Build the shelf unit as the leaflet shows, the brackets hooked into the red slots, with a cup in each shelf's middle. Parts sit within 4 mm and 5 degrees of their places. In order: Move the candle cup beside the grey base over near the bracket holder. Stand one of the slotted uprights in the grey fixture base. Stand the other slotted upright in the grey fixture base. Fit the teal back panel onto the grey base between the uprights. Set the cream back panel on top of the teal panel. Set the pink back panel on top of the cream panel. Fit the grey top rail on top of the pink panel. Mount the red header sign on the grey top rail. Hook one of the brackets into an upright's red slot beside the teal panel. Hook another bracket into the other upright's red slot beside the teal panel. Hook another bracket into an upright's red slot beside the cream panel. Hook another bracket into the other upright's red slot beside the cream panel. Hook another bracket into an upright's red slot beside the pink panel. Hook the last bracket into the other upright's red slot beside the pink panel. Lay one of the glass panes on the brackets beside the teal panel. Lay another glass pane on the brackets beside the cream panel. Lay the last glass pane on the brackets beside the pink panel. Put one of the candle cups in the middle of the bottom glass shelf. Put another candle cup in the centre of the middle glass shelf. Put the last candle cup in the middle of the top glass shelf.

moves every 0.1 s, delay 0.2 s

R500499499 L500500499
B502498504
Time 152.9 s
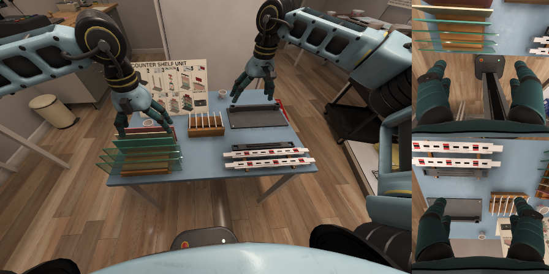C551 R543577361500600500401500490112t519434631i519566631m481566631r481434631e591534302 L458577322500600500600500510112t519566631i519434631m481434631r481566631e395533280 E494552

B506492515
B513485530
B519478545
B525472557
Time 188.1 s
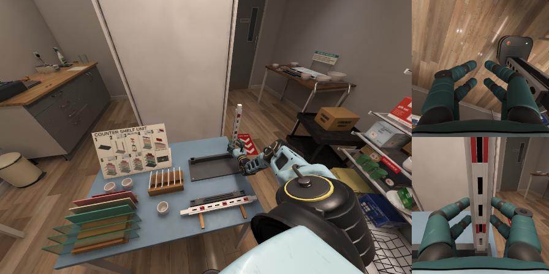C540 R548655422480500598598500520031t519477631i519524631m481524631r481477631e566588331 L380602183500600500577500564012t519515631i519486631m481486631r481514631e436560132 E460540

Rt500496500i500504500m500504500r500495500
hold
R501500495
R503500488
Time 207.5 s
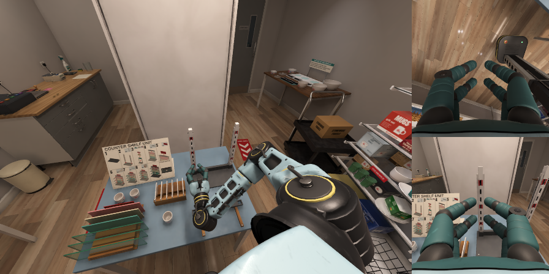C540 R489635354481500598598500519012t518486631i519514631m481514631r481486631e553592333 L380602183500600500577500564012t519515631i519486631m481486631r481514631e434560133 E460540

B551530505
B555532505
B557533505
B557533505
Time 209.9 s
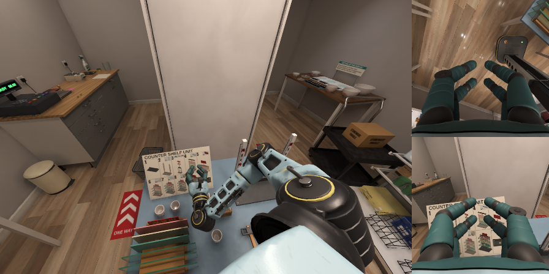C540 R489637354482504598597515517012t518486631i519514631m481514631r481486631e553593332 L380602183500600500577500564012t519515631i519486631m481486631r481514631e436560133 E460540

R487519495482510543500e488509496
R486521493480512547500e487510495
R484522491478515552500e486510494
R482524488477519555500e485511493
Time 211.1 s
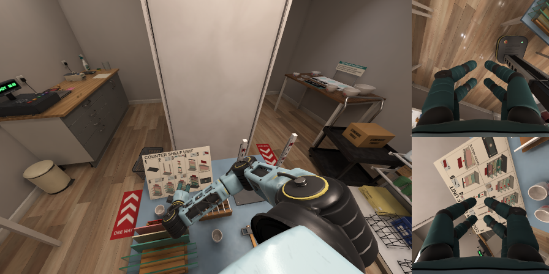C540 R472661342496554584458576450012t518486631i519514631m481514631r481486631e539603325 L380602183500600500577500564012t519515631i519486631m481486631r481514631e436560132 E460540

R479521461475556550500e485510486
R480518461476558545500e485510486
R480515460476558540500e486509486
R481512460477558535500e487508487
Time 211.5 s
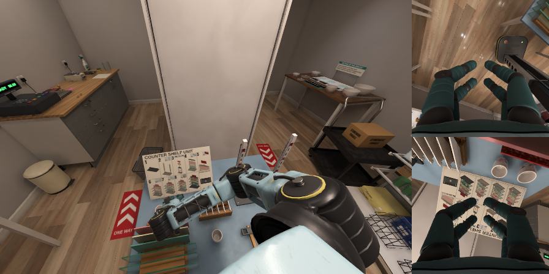C540 R465670330500575566404518479012t518486631i519514631m481514631r481486631e534607320 L380602183500600500577500564012t519515631i519486631m481486631r481514631e436560132 E460540

R482509460478556530500e488507487
R483507462479554525500e489507487
R484505465481550520500e490506488
R485503467483546516500e491505489
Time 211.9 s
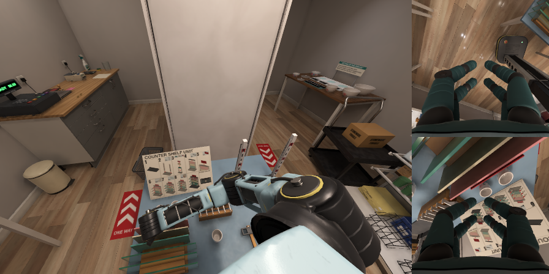C540 R458675317501590543413480544012t518486631i519514631m481514631r481486631e529610316 L380602183500600500577500564012t519515631i519486631m481486631r481514631e436560133 E460540

R487502471485541512500e492504490
R489500475487535509500e494503492
R492500480489528507500e495503493
R494499485491522505500e497502495
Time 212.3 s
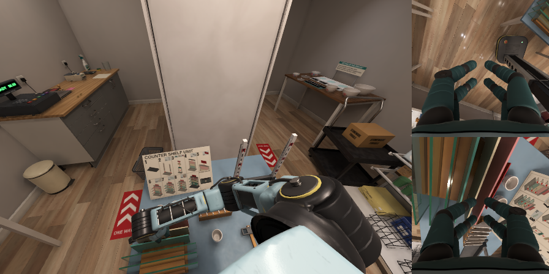C540 R452676305500597523454480586012t518486631i519514631m481514631r481486631e526612312 L380602183500600500577500564012t519515631i519486631m481486631r481514631e436560133 E460540

R497499489494515503500e498501497
hold
R500500497498503501500
hold
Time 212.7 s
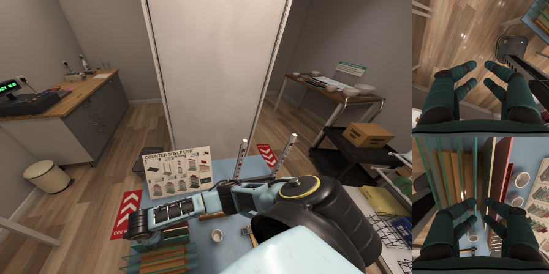C540 R449676299499599512481488597012t518486631i519514631m481514631r481486631e524612310 L380602183500600500577500564012t519515631i519486631m481486631r481514631e436560133 E460540

hold
hold
hold
hold
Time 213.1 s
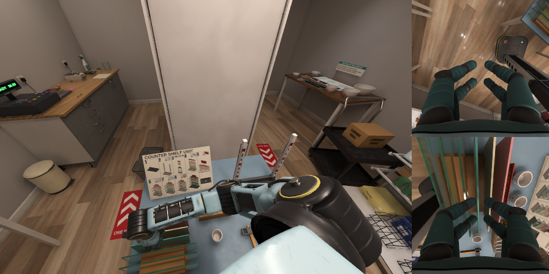C540 R449676298498599511484489598012t518486631i519514631m481514631r481486631e524612310 L380602183500600500577500564012t519515631i519486631m481486631r481514631e436560133 E460540

R502499500
hold
hold
R502500500
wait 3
R502506500
R502514500501500500500
R501524500
R501531500
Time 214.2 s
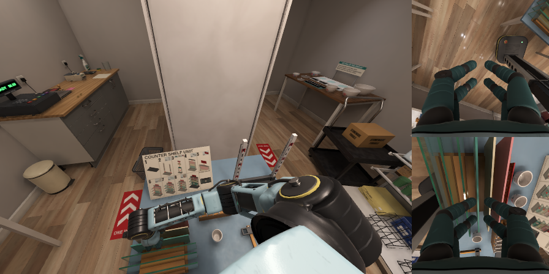C540 R449677298498599511484489598012t518486631i519514631m481514631r481486631e525612310 L380602183500600500577500564012t519515631i519486631m481486631r481514631e436560133 E460540

R501535500501501501500
R502534500
R502529500
R502522500
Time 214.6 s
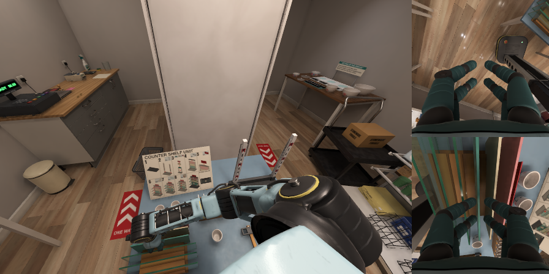C540 R449686298499599512484488598012t518486631i519514631m481514631r481486631e523614307 L380602183500600500577500564012t519515631i519486631m481486631r481514631e436560133 E460540

R502514500
hold
hold
Rt500505500i500494500m500496500r500504500
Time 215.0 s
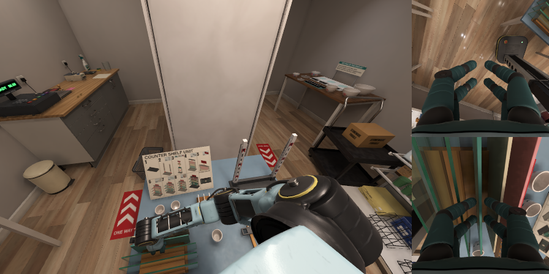C540 R449694299498599512485488598012t518486631i519514631m481514631r481486631e522615304 L380602183500600500577500564012t519515631i519486631m481486631r481514631e436560133 E460540

hold
Rt500505500m500496500r500504500
Rt500505500i500494500m500496500r500504500
Rt501500500i500499499m500496500r500504500
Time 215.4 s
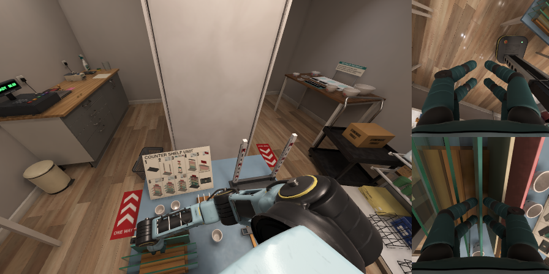C540 R449695299498599512485488598006t518489631i519511631m481512631r481488631e522615304 L380602183500600500577500564012t519515631i519486631m481486631r481514631e436560133 E460540

Rt500499500i500499499m500501500r500504500
Rt500505498i500492497m500494498r500505498
Rt500515494i500479490m500482491r500517491
Rt500522488i500468480m500470481r500528481
Rt500523487i500466477m500468479r500531479
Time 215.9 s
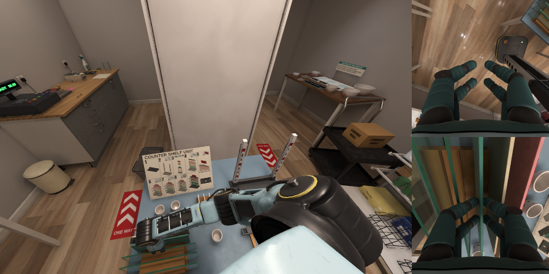C540 R449695299498599512485488598001t519491631i519509631m481509631r481492631e522615304 L380602183500600500577500564012t519515631i519486631m481486631r481514631e436560133 E460540

R501498500t500522487m500469479
R501493500
R501485500r500529480
R501472500
R501459500e505493515
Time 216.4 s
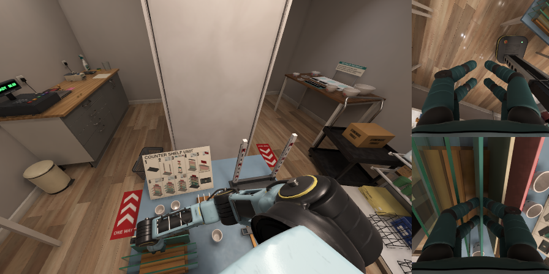C540 R449695299498599512485488598000t519493630i519507631m481508631r481493630e522615304 L380602183500600500577500564012t519515631i519486631m481486631r481514631e436560133 E460540

R501447500
R502439501499500500500
R507437505495500500500
R513437511491500500500
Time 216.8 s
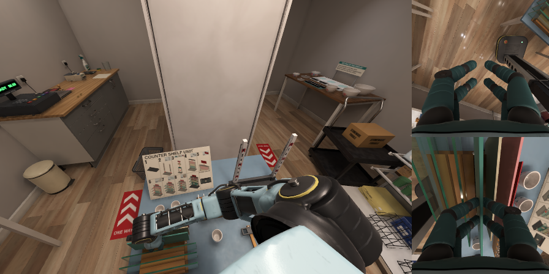C540 R449683298498599512485488598000t519493630i519507631m481508630r481493630e524614308 L380602183500600500577500564012t519515631i519486631m481486631r481514631e436560133 E460540

R524442519488500501500
R535447526487500501500
R544452531488501501500e544485527
R548455533489501500500e546482526
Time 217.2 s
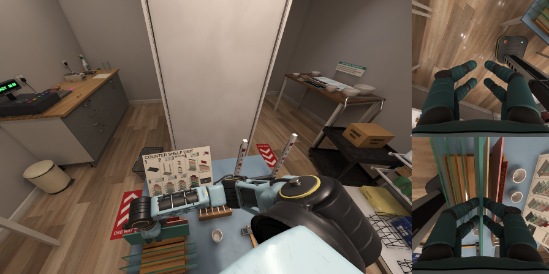C540 R453663301497600504485495599000t519493630i519507631m481508630r481493630e530611315 L381602183500600500577500564012t519515631i519486631m481486631r481514631e437560133 E460540

R549458533491500500500
R549459533492500500500
R550460533493500500500
R551461534494500500500
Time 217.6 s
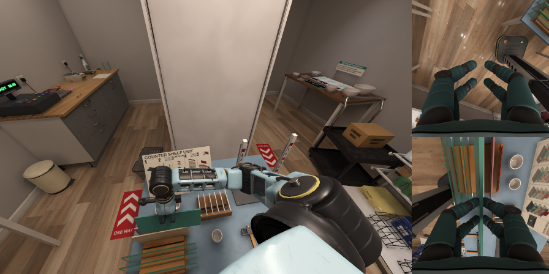C540 R467648311495600491486508599000t519493630i519507631m481508630r481493630e545606323 L380602183500600500577500564012t519515631i519486631m481486631r481514631e436560132 E460540

R552462534495500500500i500466476r500529481
R552462534495500499500
R553463534496500499500
R553463534497500499500
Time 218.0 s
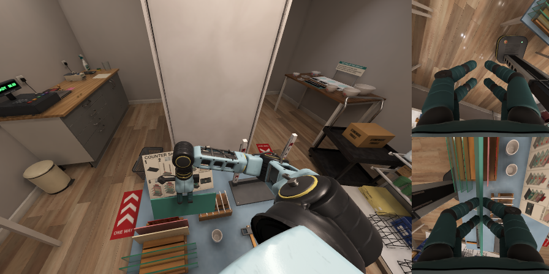C540 R483635322494599485485514598000t519493630i519507631m481508630r481493630e561597327 L380602183500600500577500564012t519515631i519486631m481486631r481514631e436560132 E460540

R553464534497500500500
R553464534
R553464535
R553465535499500499500
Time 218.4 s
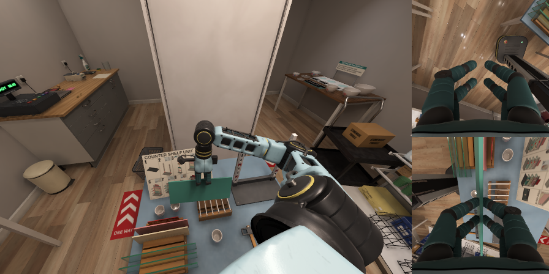C540 R500623333494598481486518597000t519493630i519507631m481508630r481493630e576585328 L380602183500600500577500564012t519515631i519486631m481486631r481514631e436560132 E460540

R553466534
R552466534e526404480
R552466534501500499500e516409476
R552466534502500500500e510432474
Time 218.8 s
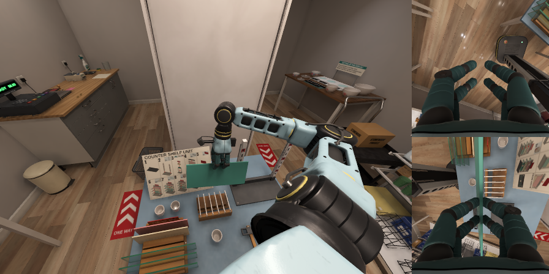C540 R517612344494598479486520597000t519493630i519507631m481508630r481493630e590564324 L380602183500600500577500564012t519515631i519486631m481486631r481514631e436560132 E460540

R554467535503500499500
R555469535504500499500
R555471535504500499500
R555472535505500499500
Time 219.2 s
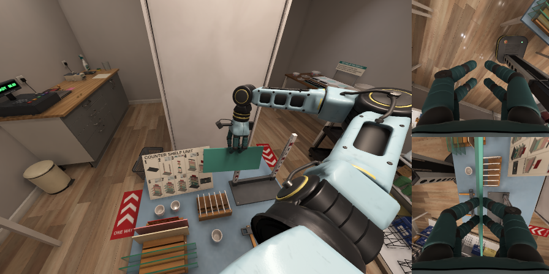C540 R534601356494598480485519597000t519493630i519507631m481508630r481493630e594538317 L380602183500600500577500564012t519515631i519486631m481486631r481514631e436560132 E460540

R556474535505500499500
R556476536507500498500
R556478536508499498500
R557481536510499497500e501496496
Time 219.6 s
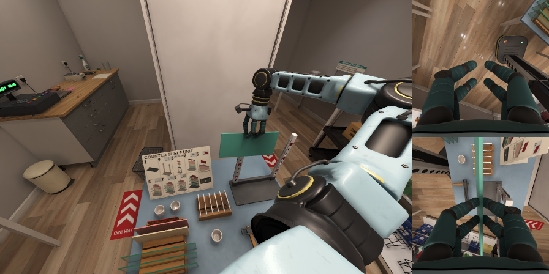C540 R552592367494599485485514598000t519493630i519507631m481508630r481493630e596533311 L380602183500600500577500564012t519515631i519486631m481486631r481514631e436560132 E460540

R557486536512499497500e502498496
R557491536514500497500e502499497
R550496531513500498500e503502497
R541500525512500498500i500466475r500528482
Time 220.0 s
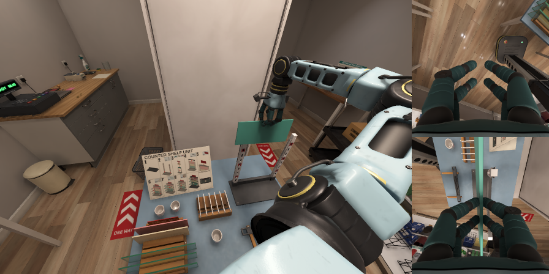C540 R571585380496600495485504599000t519493630i519507631m481508630r481493630e597532309 L380602183500600500577500564012t519515631i519486631m481486631r481514631e436560132 E460540

R525502516508499498500
R512502508
hold
hold
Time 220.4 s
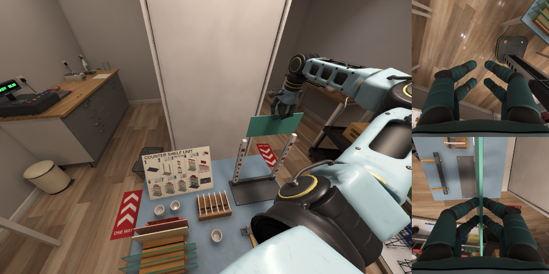C540 R585585389497600509485491598000t519493630i519507631m481508630r481493630e597533309 L380602183500600500577500564012t519515631i519486631m481486631r481514631e435560132 E460540

hold
hold
hold
hold
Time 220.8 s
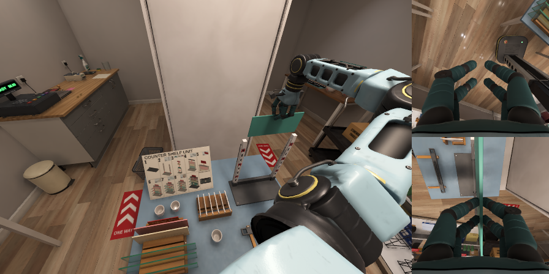C540 R586585390498599510484490598000t519493630i519507631m481508630r481493630e598533309 L380602183500600500577500564012t519515631i519486631m481486631r481514631e436560132 E460540

R499499498
R498499498 L500500499
hold
hold
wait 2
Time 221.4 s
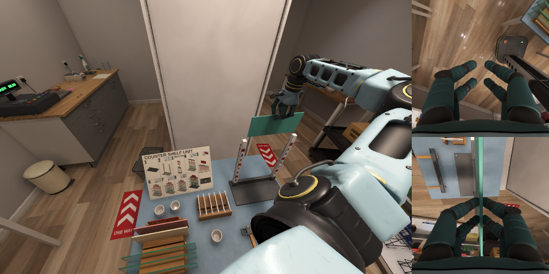C540 R586585390498599510484490598000t519493630i519507631m481508630r481493630e598533309 L380602183500600500577500564012t519515631i519486631m481486631r481514631e436560132 E460540

R502505499499501502500
R503510500499501504500
R503513500
R503512500
R503510499
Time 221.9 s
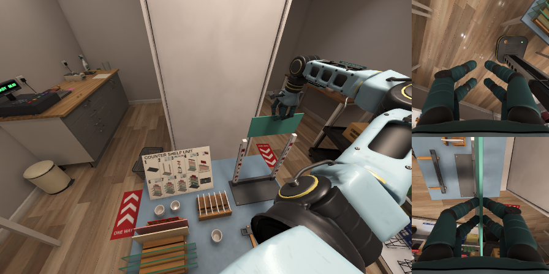C540 R586587390496600509485490598000t519493630i519507631m481508630r481493630e598534309 L380602183500600500577500564012t519515631i519486631m481486631r481514631e436560132 E460540

R503509499
R502509499
R500509499
R497510499500500498500i500465474
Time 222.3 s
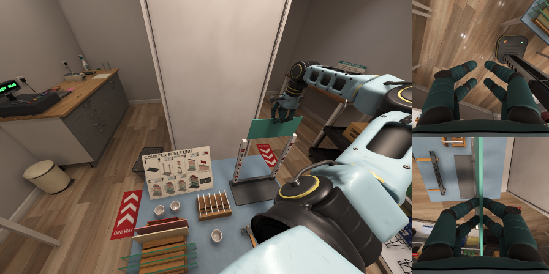C540 R587591390495599509485490598000t519493630i519507631m481508630r481493630e598535309 L380602183500600500577500564012t519515631i519486631m481486631r481514631e436560132 E460540

R495512498500500497500
R495512498500500497500
R497511498
R498510499
